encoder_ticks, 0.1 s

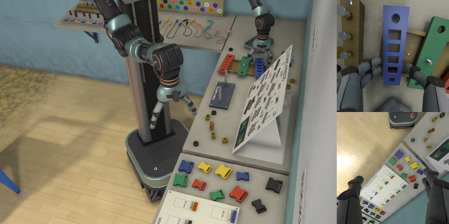R joints 45 -8 67 -6 -112 -87, 619 -171 322, 0 0 -100, 0 100 0, 126, tips 0 -75 146, 12 74 147, -12 74 147. L joints -38 51 86 54 -49 50, 196 526 37, 0 0 -100, -58 -81 0, 50, tips 0 34 146, 12 -33 146, -12 -33 147. Torso joints 901. Base. Camera 1375 -484 1102, -68 27 -68, 43 90 -8
2557,1957,2815,1978,771,1061,126,0,-75,146,12,74,147,-12,74,147,1616,2623,3025,2657,1487,2615,50,0,34,146,12,-33,146,-12,-33,147,901,0,0,2048

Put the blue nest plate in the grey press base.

2557,1957,2814,1978,771,1061,126,0,-75,146,12,74,147,-12,74,147,1632,2602,3006,2643,1484,2600,41,0,29,146,12,-28,146,-12,-27,147,901,0,0,2048
